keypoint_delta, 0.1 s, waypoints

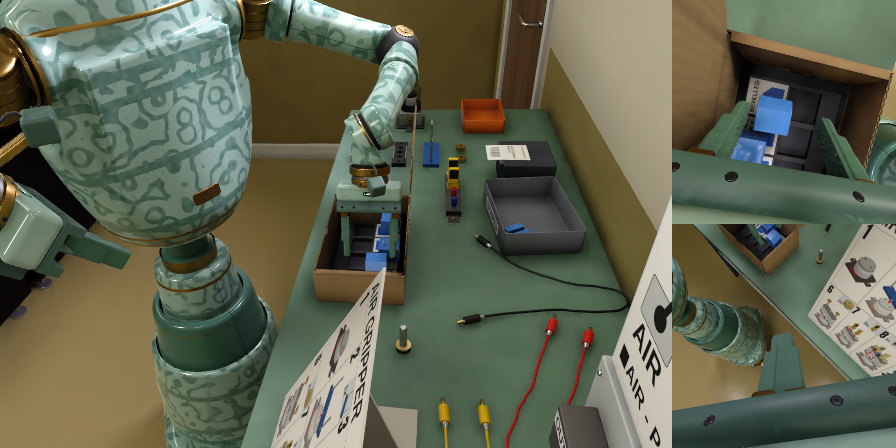R -249 308 401, 41 79 46, 74 0 -67, 0. L 19 573 718, -5 94 -33, -99 0 15, 70. Base. Camera 642, -4 58 81, 100 7 0

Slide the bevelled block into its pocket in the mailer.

R500500500501500500501500500 L499515500501501501501500500 B500500500
